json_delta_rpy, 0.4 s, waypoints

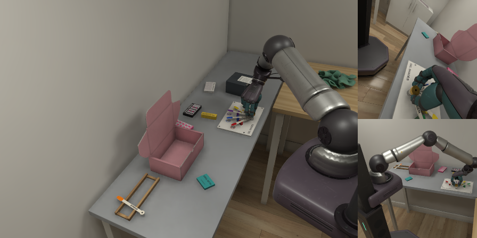R 507 -293 46, 0 0 -100, -10 99 0, 18, tips 13 30 124, 24 63 125, 6 62 125, -10 40 61, -21 39 55. Base. Camera -85 689 840, 60 -53 -59, -69 -72 -5

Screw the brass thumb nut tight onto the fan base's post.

{"arm": {"position": {"x": -0.6, "y": -1.0, "z": -0.1}, "rotation": {"roll": 0.2, "pitch": -0.1, "yaw": -60.1}, "grip": 0.03, "thumb": {"thumb_x": 5.0, "thumb_y": 22.0, "thumb_z": -8.0}, "index": {"index_x": -2.9, "index_y": -10.9, "index_z": -3.7}, "middle": {"middle_x": -0.2, "middle_y": -7.8, "middle_z": -3.9}, "ring": {"ring_x": 0.0, "ring_y": 0.9, "ring_z": -3.6}, "little": {"little_x": -0.3, "little_y": 1.0, "little_z": -2.5}}}
